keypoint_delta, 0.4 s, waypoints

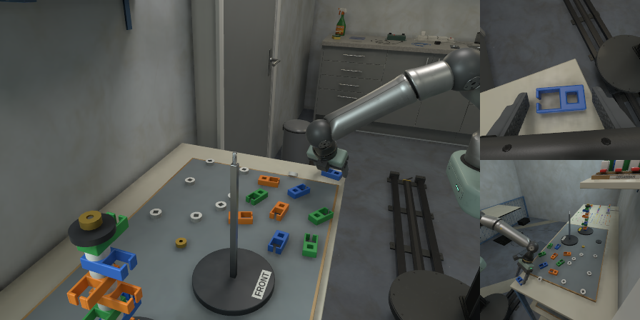R 305 538 972, 37 77 51, 81 0 -59, 78. Base. Camera 566, 1 46 89, 100 -2 0

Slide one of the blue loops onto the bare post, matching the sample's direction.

R499512501503498501502497501 B500500500
